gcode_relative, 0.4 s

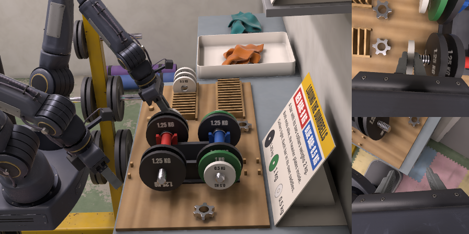R 328 -319 1072, 36 25 -90, 57 -82 0, 69. L 429 174 964, 44 0 -90, 0 -100 0, 13. Base. Camera 607 -1432 1853, -8 87 -49, 100 6 -7

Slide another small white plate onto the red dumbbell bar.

T2 G91 G1 X0.4 Y-21.6 Z-2.6 A0.1 B0.2 C0.0 S27.9
